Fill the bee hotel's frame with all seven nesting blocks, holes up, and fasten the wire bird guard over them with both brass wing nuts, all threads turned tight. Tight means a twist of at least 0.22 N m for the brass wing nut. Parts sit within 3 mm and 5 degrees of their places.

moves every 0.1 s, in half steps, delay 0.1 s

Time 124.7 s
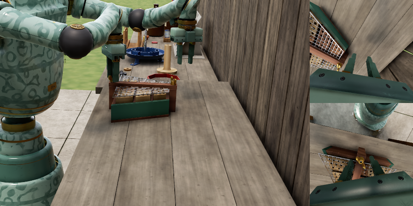C520 R466602601500600500457500590048e448555532 L531592626500600500594500533032e485560678

hold
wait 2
R498498500500500500460
R498498500500500500460
R500498500500500500464
hold
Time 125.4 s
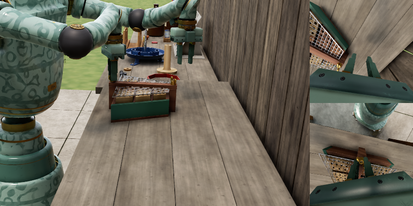C520 R466602601500600500457500590016e448555532 L531592626500600500594500533032e485560678

R500500500500526500500
R500500500500572500500
R500500500500606500500e505464497
R500500500500616500500
R500500500500616500500
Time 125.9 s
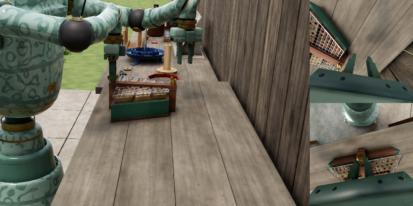C520 R466602601500600500512500599016e448551531 L531592626500600500594500533032e485560678

R500498500500616500500
R500498500500616500500e502460502
R500498500500616500500
R500498500500616500500
R498498500500618500500
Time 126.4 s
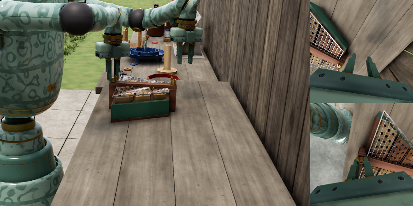C520 R466602601500600500593500537016e449539532 L531592626500600500594500533032e485560678

R498498500500618500500
R498498500500616500500
R498498500500616500500
R498498500500616500500e496464511
R498498500500616500500
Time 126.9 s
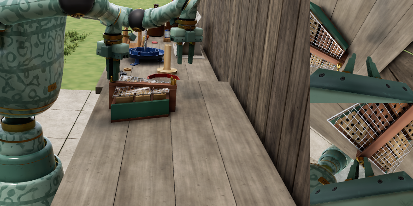C520 R466602601500600500576500436016e448527534 L531592626500600500594500533032e485560678

R498498500500616500500
R498498500500616500500
R498498502500616500500
R498498502500618500500
R498498502500618500500
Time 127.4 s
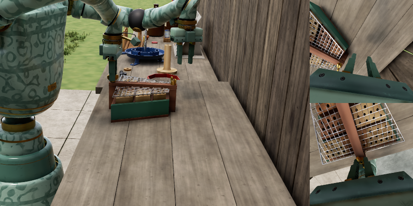C520 R466602601500600500480500402016e446516539 L531592626500600500594500533032e485560678

R498498502500590500500
R500498502500544498500
R500498502500512498532
hold
hold
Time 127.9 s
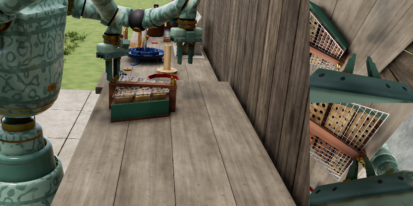C520 R466602601500600500433500426037e444509544 L531592626500600500594500533032e485560678

R498498500
R498498500500474500500
R498498500500428500500
R500500500500396500500
R500500498500384500500
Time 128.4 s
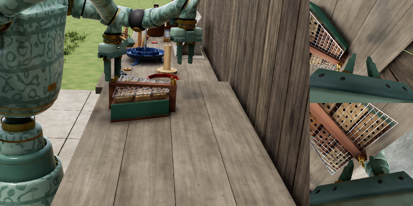C520 R466602601500600500462500407048e445511542 L531592626500600500594500533032e485560678

R500500500498384500500
R498500500498384500500
R498500500498384500500
R500500500500384500500
R500500500500384500500
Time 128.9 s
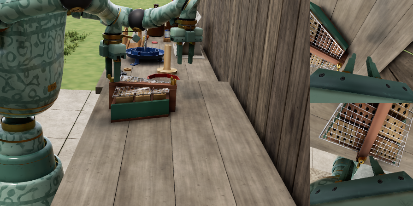C520 R466602601500600500563500423048e448524535 L531592626500600500594500533032e485560678

R498500500500384500500
R498500500498384500500
R498500500498384500500
R500500500500384500500
R498500500500384500500
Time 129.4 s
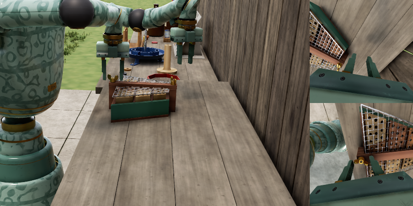C520 R466602601500600500598500519048e449535532 L531592626500600500594500533032e485560678

R498500500500384500500
R498498502500384500500e498546498
R500498502500384500500
R500500500500384498500
R498500500500384498500
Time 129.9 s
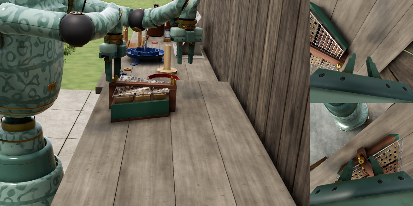C520 R466602601499600500530500595048e448547531 L531592626500600500594500533032e485559678

R498500500498384500500e497544504
R500500500498384500500
R500500500500384500500
R500498500500384500500
R498500500500384500500e492544511
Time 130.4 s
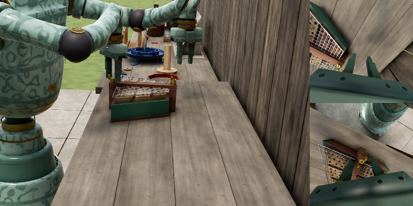C520 R466602601500600500430500572048e447558532 L531592626500600500594500533032e485560678

R498500502500410500500
R498500502500454500500
hold
hold
R498500502500490500500
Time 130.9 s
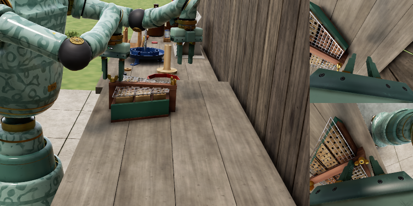C520 R466602601500600500404500527048e446564534 L531592626500600500594500533032e485560678

R498500502500480500500
R498498502500484500500
R498498502500494500484
hold
R500500500
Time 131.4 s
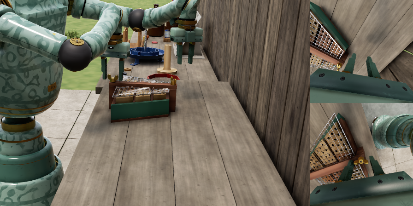C520 R466602602500600500401500517039e446565534 L531592626500600500594500533032e485560678

hold
R498500500500508500500
R498500500500550500492
R498500500500594500500e506470491
R498500500500614500500
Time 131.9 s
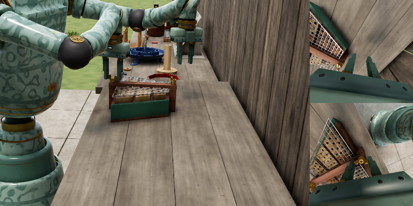C520 R466602602500600500408500540039e447563534 L531592626500600500594500533032e485560678

R498500500500618500500
R498500500500620500500
R498500500500620500500e505460495
R498500500500620500500
R498500502500618500500
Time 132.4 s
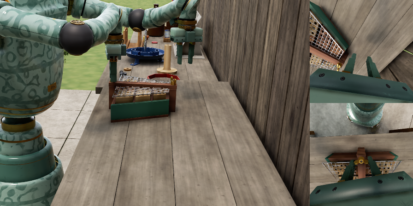C520 R466602601500600500494500600039e448553531 L531592626500600500594500533032e485560678

R498500502500618500500
R498500502500618500500
R498498502500620500500e501462504
R498498502500620500500
R498498502500618500500
